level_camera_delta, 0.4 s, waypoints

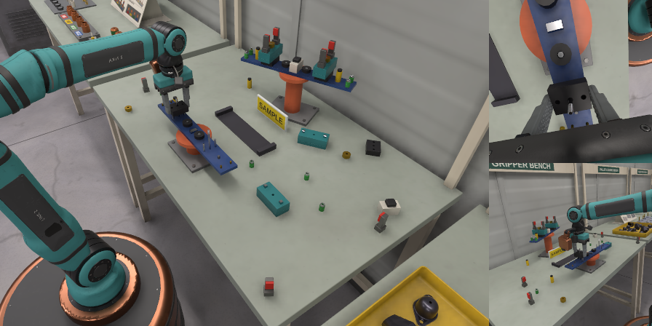R -216 666 1001, 0 100 0, -82 0 -57, 56. Base. Camera 787, 0 67 74, 100 0 0

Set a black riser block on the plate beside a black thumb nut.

R500522501500500500490 B500499500
